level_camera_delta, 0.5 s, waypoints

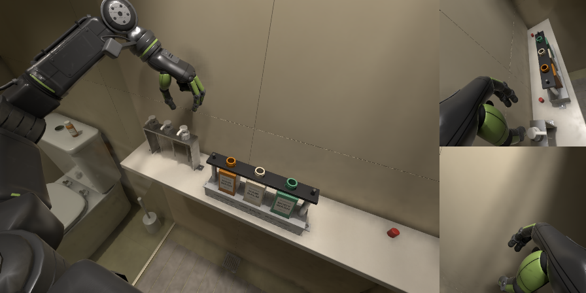R 324 -154 223, 7 96 26, 25 -26 93, 52, tips 15 13 124, 24 81 126, 6 80 125, -10 40 66, -21 39 59. L -95 280 451, 3 100 0, -100 3 5, 43, tips 15 -18 124, 24 -75 125, 6 -76 125, -10 -40 66, -22 -39 60. Base. Head 25 44. Camera 537, 0 69 72, 100 0 0

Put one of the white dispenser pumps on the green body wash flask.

R500500500500500500501t500500500m500500500l499500500 L479558518501516503501t500501500i500500500m500500500r500501500l500500501 B500500500 E499500
